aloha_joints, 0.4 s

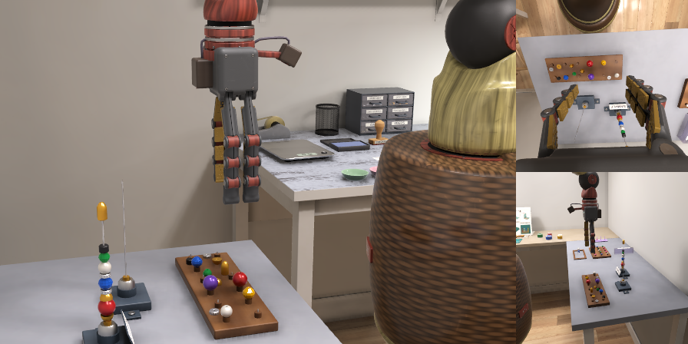R joints -32 4 28 109 0 39 13, 424 248 193, 0 -1 -100, -33 94 0, 90. Torso joints 249. Camera 358 1159 449, 3 -97 -26, -100 -3 1
[-0.562, 0.072, 0.495, 1.900, -0.002, 0.676, 0.228, 0.68, 0.249]

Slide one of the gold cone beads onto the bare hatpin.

[-0.551, 0.074, 0.499, 1.901, -0.002, 0.671, 0.259, 0.38, 0.249]
